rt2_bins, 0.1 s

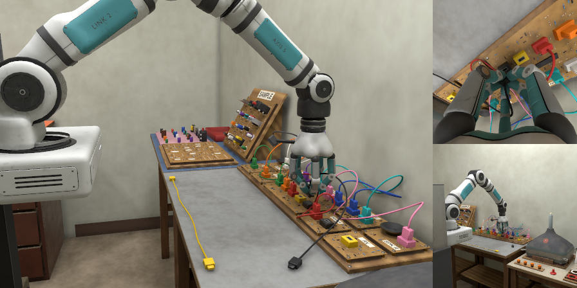R 671 27 72, 2 0 -100, 100 -1 2, 8, tips 0 -11 143, 14 -1 141, 7 11 140, -7 10 140, -14 -1 141. Base. Camera 237 -723 373, 24 95 -22, 97 -25 0

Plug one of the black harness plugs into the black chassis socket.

0 128 128 125 128 128 128 255 128 128 128 128 128 128 128 128 128 128 128 128 128 128 128 128 128 128
